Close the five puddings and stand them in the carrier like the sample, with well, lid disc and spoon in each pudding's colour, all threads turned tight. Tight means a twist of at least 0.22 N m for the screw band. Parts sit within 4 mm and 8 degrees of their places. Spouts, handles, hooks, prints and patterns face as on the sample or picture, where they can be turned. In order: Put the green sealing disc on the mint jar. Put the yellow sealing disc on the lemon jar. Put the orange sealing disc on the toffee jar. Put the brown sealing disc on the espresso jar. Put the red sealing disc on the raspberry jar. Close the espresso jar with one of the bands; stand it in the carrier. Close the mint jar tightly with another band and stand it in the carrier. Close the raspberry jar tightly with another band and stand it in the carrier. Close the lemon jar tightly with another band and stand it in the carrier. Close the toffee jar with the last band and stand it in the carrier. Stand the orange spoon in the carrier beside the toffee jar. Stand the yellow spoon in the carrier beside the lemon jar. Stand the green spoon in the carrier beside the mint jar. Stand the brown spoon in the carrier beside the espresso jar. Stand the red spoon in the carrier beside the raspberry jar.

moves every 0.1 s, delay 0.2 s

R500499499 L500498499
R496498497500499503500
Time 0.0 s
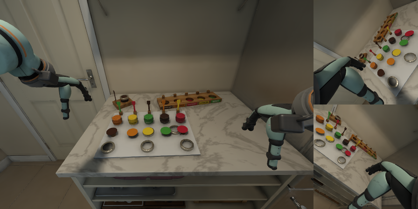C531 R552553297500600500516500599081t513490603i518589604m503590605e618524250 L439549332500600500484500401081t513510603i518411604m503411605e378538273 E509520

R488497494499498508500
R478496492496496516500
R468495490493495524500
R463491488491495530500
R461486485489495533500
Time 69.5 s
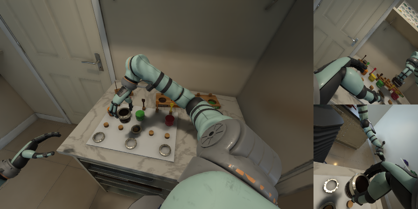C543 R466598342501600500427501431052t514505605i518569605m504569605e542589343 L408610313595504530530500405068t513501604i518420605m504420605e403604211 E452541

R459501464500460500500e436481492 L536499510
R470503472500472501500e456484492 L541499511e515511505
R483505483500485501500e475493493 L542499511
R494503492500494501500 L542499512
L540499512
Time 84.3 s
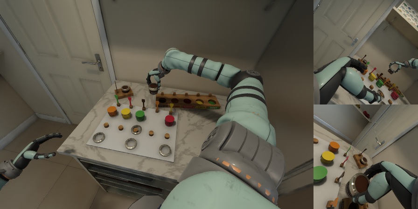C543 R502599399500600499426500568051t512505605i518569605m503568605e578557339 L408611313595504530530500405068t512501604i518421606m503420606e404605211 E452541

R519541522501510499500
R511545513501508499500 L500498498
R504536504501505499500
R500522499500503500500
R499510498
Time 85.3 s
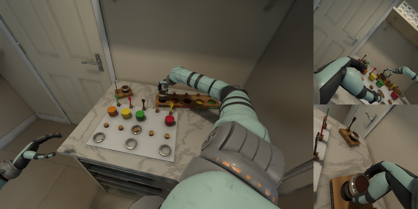C543 R515625415500600500444500583051t512505605i518569605m503568605e574572339 L408611312595504530530500405068t512501604i518421606m503420606e404605211 E452541

hold
R500500498500501500500
R501505497500504501500
R501510497500505501500
R500513498500503500500
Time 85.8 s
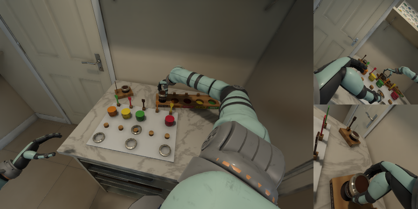C543 R515625415501600500444500583051t512505605i518569605m503568605e574572339 L408611312595504530530500405068t512501604i518421606m503420606e404605211 E452541

R500512498500502500500
R500509499t502524498
R500505498
R500500498
hold
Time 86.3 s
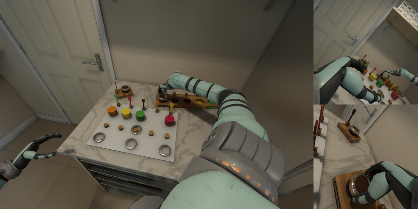C543 R515633415500600500449500586051t512505605i518569605m503568605e573576338 L408611312595504530530500405068t512501604i518421606m503420606e404605211 E452541

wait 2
Rt501512499i499492499m501497499
R500497499t500501500i500500501m500499500
Rt500499500i500501500m500501500
R500495498t500499500i500501500m500502500
R500488498t500499500i500502499m500502500
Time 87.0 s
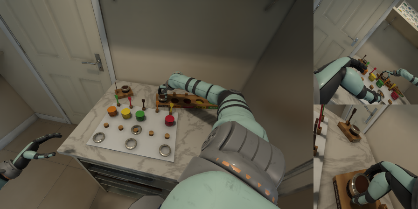C543 R515633415500600500449500586054t512504605i518570606m503569605e573576338 L408611313595504530530500405068t512501604i518421606m503420606e404605211 E452541

R499479497t500498500i500503500m500503500
R494467489500497500500t500492500i500511500m500511500
R488460478500493500500t500494500i500509500
R480466464500489500500t500497500
R472477453500486500500
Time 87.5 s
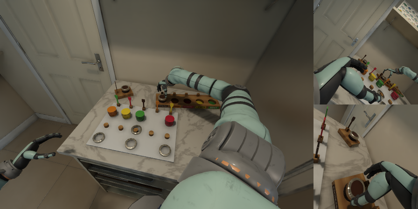C543 R513623412500600500446500584067t512498605i518578606m503577606e575571338 L408611312595504530530500405068t512501604i518421606m503420606e404605211 E452541

R468487447500485500500
R467494445499484500500
R467497445499483500500
R466499445499482501500e495511502
R467502445499483501500e492517503
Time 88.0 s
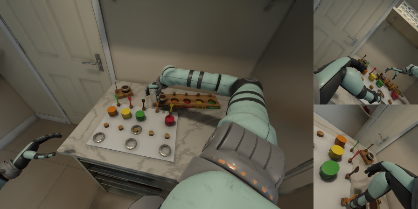C543 R495614383501600501424500565072t512497605i518581605m503581605e580563337 L408611313595504530530500405068t512501604i518421606m503420606e404605211 E452541

R468506446499484501500
R470515450499486501500
R474524457499488500500
R484525473499492500500
R493520487500496501500
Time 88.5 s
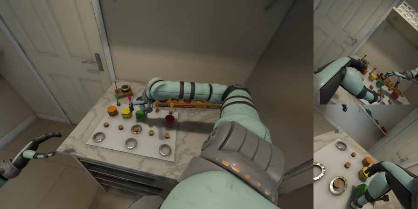C543 R479621357500600500409500542072t512497605i518581605m503581605e573574339 L408610313595504530530500405068t512501604i518421606m503420606e404605211 E452541

R499510495
R500502498
hold
hold
hold
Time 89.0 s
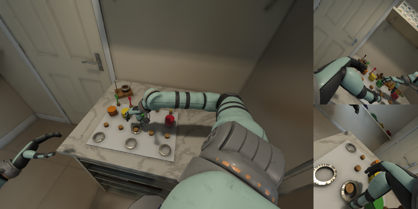C543 R477627354499600500408499538072t512497605i518581605m503581605e572579338 L408610312595504530530500405068t512501604i518421606m503420606e404605211 E452541

hold
R501505499
R502512499500499499500
R502520499
R501525499
R501522499
R500516498
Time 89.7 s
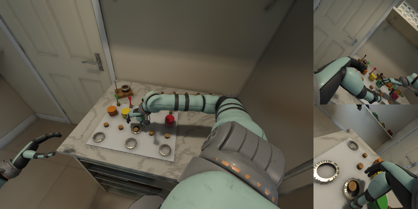C543 R477632354500600500407500537072t512497605i518581605m503581605e572582337 L408610313595504530530500405068t512501604i518421606m503420606e404605211 E452541

R500510499
R500506499
hold
hold
hold
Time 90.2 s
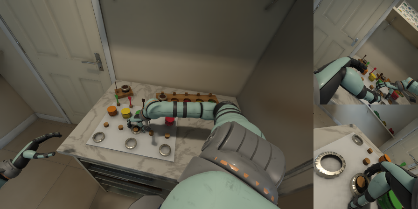C543 R478642354500600500407500537072t512497605i518581605m503581605e571588334 L408610313595504530530500405068t512501604i518421606m503420606e404605211 E452541

hold
hold
R500498498
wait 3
Rt500504500i500494500m500495500
hold
Ri500494500m500495500
Rt500503500i500494500m500495500
Rt500503500i500494500m500495500
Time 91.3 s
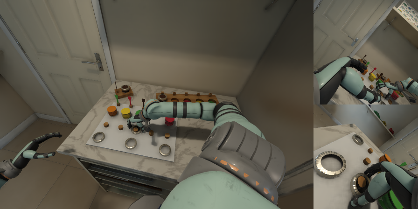C543 R477642354500600500407500537065t512500605i518577605m503578605e571588334 L408610313595504530530500405068t512501604i518421606m503420606e404605211 E452541

Rt500503500i500494500m500495500
Rt500503500i500494500m500495500
Rt500498500i499500500m500495500
Rm500495500
Rt501500500i500499500m501500500
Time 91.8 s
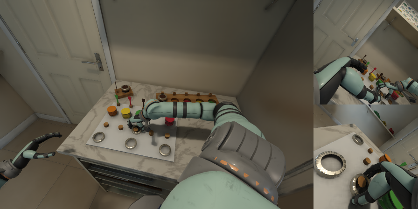C543 R477642354500600500407500537055t512502605i518570605m503571605e571588334 L408610313595504530530500405068t512501604i518421606m503420606e404605211 E452541

Rt500508500i500495500m500499500
Rt500516500i500491499m500498499
Rt500518500i500489499m500495499
hold
Rt501517499i500488499m500494499
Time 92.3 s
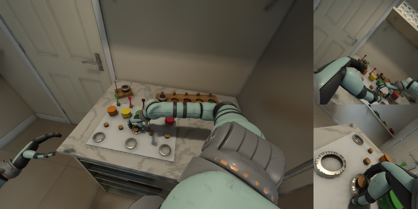C543 R477642354500600500407500537053t512503605i518569605m503569605e571588334 L408610313595504530530500405068t512501604i518421606m503420606e404605211 E452541

Ri499488499
hold
hold
hold
R500491499
R500481499500499500500
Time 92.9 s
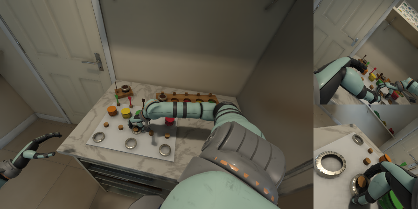C543 R477642354500600500407500537052t512504605i518568605m503569605e571588334 L408610313595504530530500405068t512501604i518421606m503420606e404605211 E452541

R500470500500492500500e501481509
R500460502500482500500e501470513
R502454509500468499500e497463516
R503453520500457499500e487471516
R504466534499455500500e476491514
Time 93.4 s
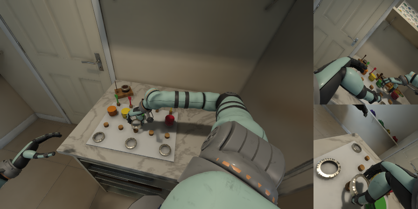C543 R478628355501600500402501519052t512504605i518568605m503568605e572579338 L408610313595504530530500405068t512501604i518421606m503420606e404605211 E452541

R505483541499459501500
R504495533499471502500
R503500521500485501500
R502501509501494500500
R501499501501498499500
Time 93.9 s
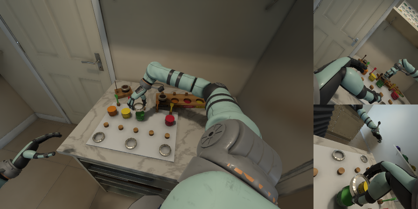C543 R480617372500600499412499452052t512504605i518568605m503568605e560574345 L408610312595504530530500405068t512501604i518421606m503420606e404605211 E452541

hold
R500498498
R500500499
R499507499500501497500
R498514498500500495500
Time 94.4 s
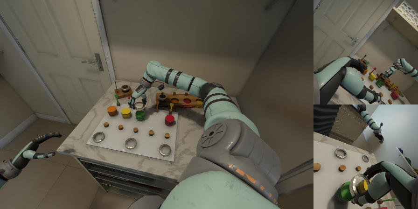C543 R480617374500600500414500449052t512504605i518568605m503568605e557574346 L408610312595504530530500405068t512501604i518421606m503420606e404605211 E452541

R498517498500500493500
R498518498500500493500
R498515498500500494500
R499511498500500496500
R500507498500500498500
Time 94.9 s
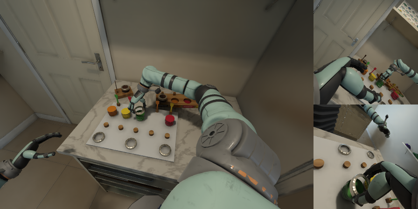C543 R480626374511599499414509450052t512504605i518568605m503568605e553577346 L408610312595504530530500405068t512501604i518421606m503420606e404605211 E452541

R500504498
R502502499
R503500499
R503500498501500504500
R503500498501500507500
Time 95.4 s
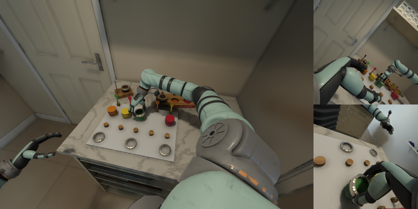C543 R480630374514599499414511450052t512504605i518568605m503568605e551578346 L408610312595504530530500405068t512501604i518421606m503420606e404605211 E452541

R503501498501500508500
R502503498501500508500
R501502499500500506500
hold
hold
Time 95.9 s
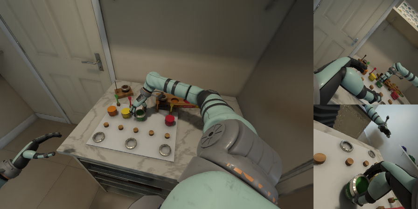C543 R481631374501600500414501450052t512503605i518568605m503568605e556581344 L408610312595504530530500405068t512501604i518421606m503420606e404605211 E452541

R499500499t501520499i500487498m500493499
R499501499500503500500t501522498i500486498
R500501499500514500500t501523498i500485498
R500501499500527499500i499486498
R500501500500538499500
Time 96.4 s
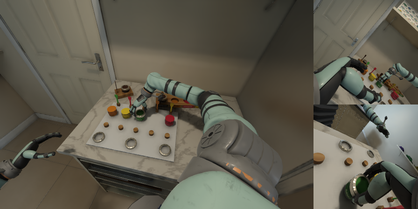C543 R480632374500600500411499454052t513503605i518567605m503568605e556582343 L408610313595504530530500405068t512501604i518421606m503420606e404605211 E452541

R500501500501545499500
R500501500501547500500
R500501500500547500500e512496496
R500501500500547500500
R501501500500548500500
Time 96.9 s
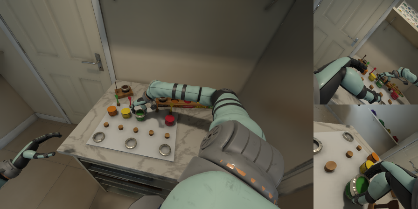C543 R480632375501600500404501528052t512504605i518568605m503568605e568577341 L408610313595504530530500405068t512501604i518421606m503420606e404605211 E452541

R501501501500548500500
R501501501500548500500
R501501500501549500500
R501501500501548499500
R501501500500548499500e460530494
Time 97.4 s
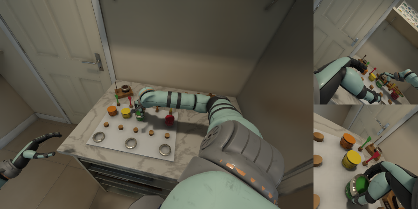C543 R481632376500600499471501596052t512504605i518568605m503568605e562587340 L408610313595504530530500405068t512501604i518421606m503420606e404605211 E452541

R502501500500547499500
R502501499500540499500
R501501498501530499500
R500501498501517499500
R500501499500506500500
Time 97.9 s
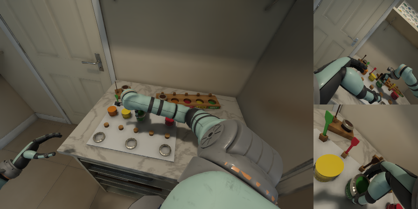C543 R481632376499600499541501591052t512504605i518568605m503568605e546599337 L408610313595503530530500405068t512501604i518421606m503420606e405605211 E452541

hold
hold
R501492499500499500500
R500481498500495500500
R499464497500480500500
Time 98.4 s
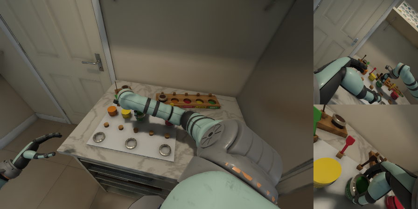C543 R481632376500600500550500587052t512504605i518568605m503568605e541601335 L408610313595504530530500405068t512501604i518421606m503420606e404605211 E452541

R497452494500463500500
R495450489500452500500
R491454485500447500500
R487462481500446500500e521486504
R485470478500446500500e513494500
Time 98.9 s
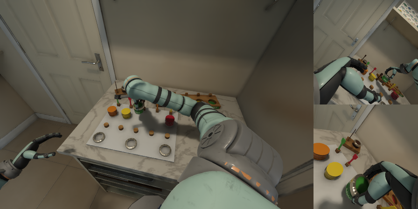C543 R479612373500600500493501600052t512504605i518568605m503568605e550593339 L408610312595504530530500405068t512501604i518421606m503420606e404605211 E452541

R482477475500446500500e505500499
R481482473500446501500e496503500
R480487472499446501500e488505501
R480491471499446501500e480504503
R480495470500446501500e473503504
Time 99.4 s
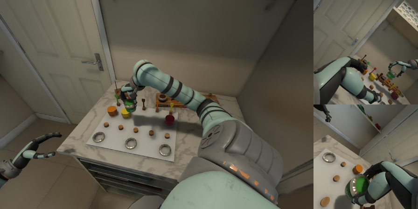C543 R470599360501600500411501546052t512504605i518568605m503568605e556589340 L408610312595504530530500405068t512501604i518421606m503420606e404605211 E452541

R480498470500446500500e467500505
R478497469499446500500e460495507
R477497468499446500500e455492507 L501498499
R477498466499446500500e451489505 L507499501
R476498464500447500500e448485502 L515498503
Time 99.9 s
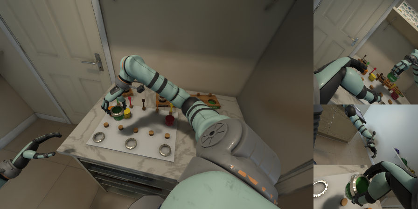C543 R458598343501600500420501439052t512504605i518568605m503568605e536588343 L409610313595504530530500405068t512501604i518421606m503420606e404605211 E452541

R474500462500449501500e445483497 L527498506
R474502461500452501500e446484493 L536498510
R480503469500465500500 L540499511
R488504480500480500500 L541499512
R495502490500491500500 L540498512
